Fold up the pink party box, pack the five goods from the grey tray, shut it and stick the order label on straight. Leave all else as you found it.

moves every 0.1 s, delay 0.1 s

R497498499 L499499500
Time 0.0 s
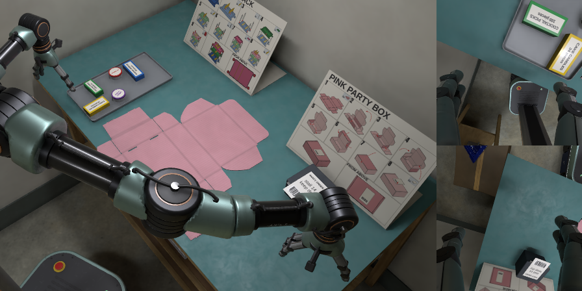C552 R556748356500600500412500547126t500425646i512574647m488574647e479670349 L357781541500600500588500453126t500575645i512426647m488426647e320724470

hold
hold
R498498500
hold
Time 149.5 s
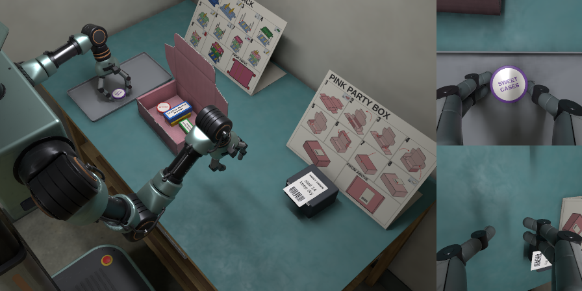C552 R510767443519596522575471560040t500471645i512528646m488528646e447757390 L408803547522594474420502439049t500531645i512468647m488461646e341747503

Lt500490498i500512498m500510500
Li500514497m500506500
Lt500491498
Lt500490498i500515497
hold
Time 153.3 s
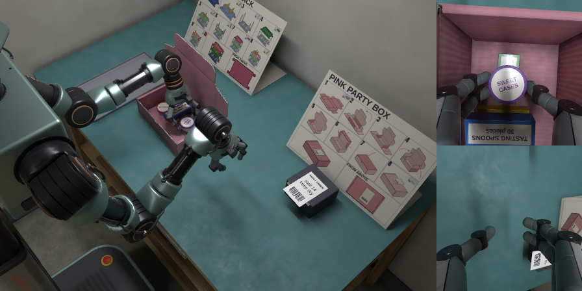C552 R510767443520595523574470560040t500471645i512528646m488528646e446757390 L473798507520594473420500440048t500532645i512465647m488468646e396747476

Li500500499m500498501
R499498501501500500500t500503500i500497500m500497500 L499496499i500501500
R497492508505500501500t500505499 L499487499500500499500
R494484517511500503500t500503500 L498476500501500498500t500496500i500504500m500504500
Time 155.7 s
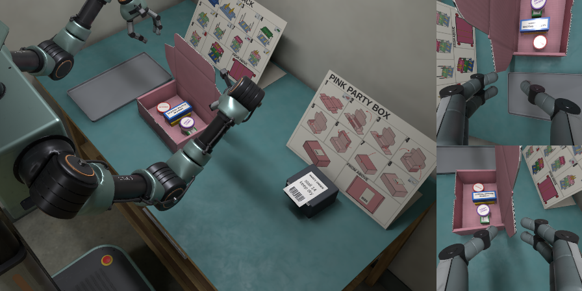C552 R506750487478574563586484549033t500475646i512525647m488524647e465742404 L448745558536593498425527440033t500525645i512475646m488475646e380733513

L515504496499498502500
hold
hold
hold
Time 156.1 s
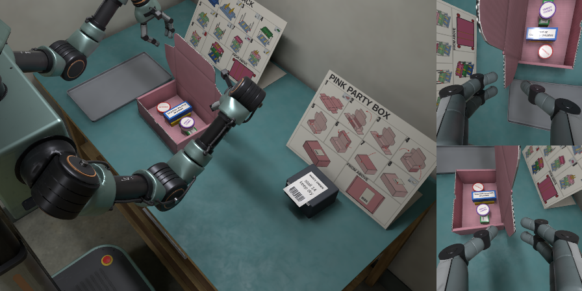C552 R506750487478574563586484549033t500475646i512525647m488524647e465742404 L453747557533594497426524437033t500525645i512475646m488475646e384732511

hold
hold
hold
R500499498 L500498499
hold
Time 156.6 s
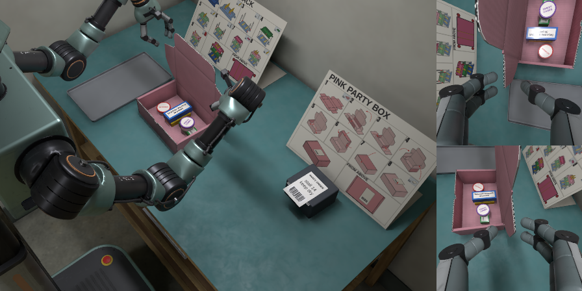C552 R506750487478574563586484549033t500475646i512525647m488524647e465742404 L453747557534594497426524437033t500525645i512475646m488475646e384732511

hold
hold
R496509508t500506500i500495500m500495500 L503512498499500501500t500496500i500505500m500504500
R493518517500499501500 L507524498497501503500
R491524522t500506500i500495500m500495500 L509531498497501504500t500496500
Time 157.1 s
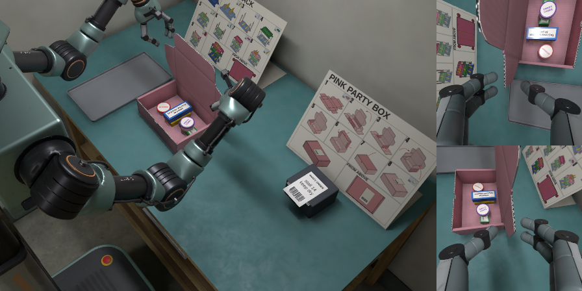C552 R506751488478574563586484549031t500476646i512524647m488524647e464742404 L454748557533594497426524437031t500525645i512476646m488476646e385732511

R492522521499500501500t500506500i500495500m500495500 L509528499497501503500t500496500i500505500m500504500
R495514512t500505500i500495500m500495500 L505519498t500496500i500505500m500504500
R497503503500500500500t500505500i500495500m500495500 Lt500496500i500505500m500504500
R499499498t500505500i500495500m500495500 L499499498t500496500i500505500m500504500
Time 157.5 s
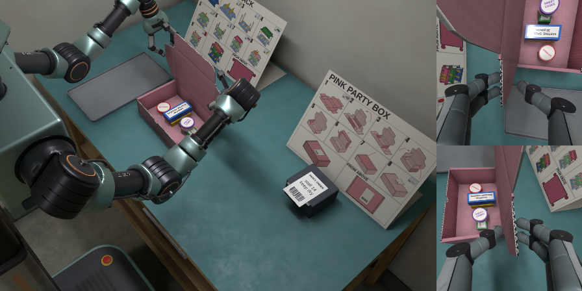C552 R503760496476574562586486550017t500484646i512517647m488517647e461741408 L457760557529595492424518437020t500519645i512482646m488481646e387732509

Rt500505500i500495500m500495500 Lt500496500i500505500m500504500
Rt500505500i500495500m500495500 Lt500496500i500505500m500504500
Rt500505500i500495500m500495500 Lt500496500i500505500m500504500
Rt500505500i500495500m500495500 Lt500496501i500505500m500504501
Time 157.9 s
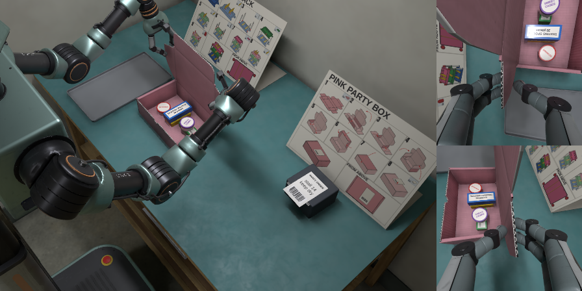C552 R503760496476574562586486550004t500490646i512511647m488511647e461741408 L457760557529595492424518437009t500514645i512488647m488486646e387732508

Rt500504500i500495500m500495500 Lt500496501i500505500m500504501
Rt500503498i500498499m500498499 Lt500496500i500500499m500505500
Rt500509495i500494497m500494497 Lt500494500m500506500
Rt500515492i500489495m500489495 Lt500497500i500501500m500503500
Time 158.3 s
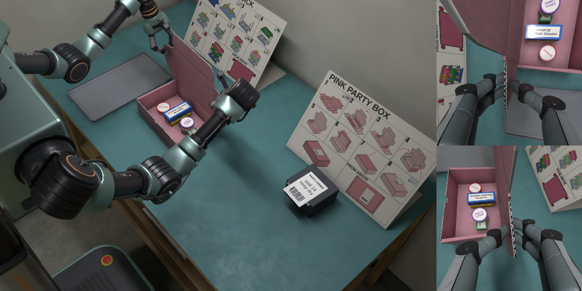C552 R503760496476574562586486550000t500492646i512509647m488509647e461741408 L457760557529595492424518437002t500510646i512491647m488490647e387732508

Rt500516491i500488494m500488494 Lt500494497i500507498m500505497
Rt500516492i500488494m500488494 Lt500489494i500512496m500510495
Lt500485491i500514494m500513493
hold
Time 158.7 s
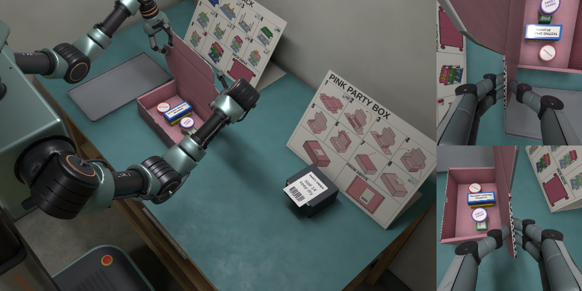C552 R503760496476574562586486550000t500493645i512508646m488508646e461741408 L457760557529595492424518437000t500507645i512492646m488492646e387732508

R501497497499500499500 L501498497t500485492
R509494488495502496500 L508495487501498500500m500512495
R517492478491504492500 L516492476501496499500
R521493472488506491500 L520494468501493500500
R522495470486507491500 L521496466500491500500
